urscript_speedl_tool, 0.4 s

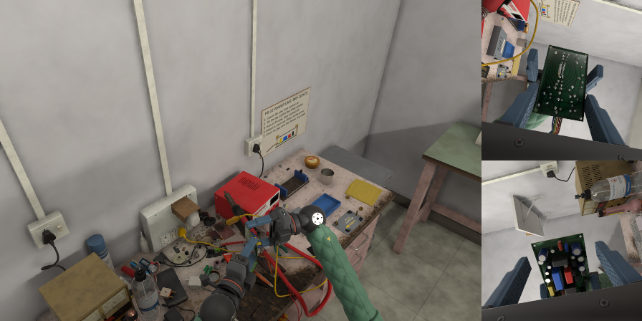R 25 786 705, -94 -1 -34, -1 100 1, 86. L 31 786 650, 43 -1 90, 0 -100 -1, 61. Base. Camera 1095, 0 59 81, 100 0 0

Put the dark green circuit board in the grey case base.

speedl(in_tool([-0.002, -0.002, 0.000, 0.01, 0.00, 0.02]), a=5) # right
rq_move(127) # right
speedl(in_tool([0.000, 0.000, 0.000, 0.00, 0.00, 0.00]), a=5) # left
rq_move(132) # left
set_base([0.000, 0.000, 0.000])
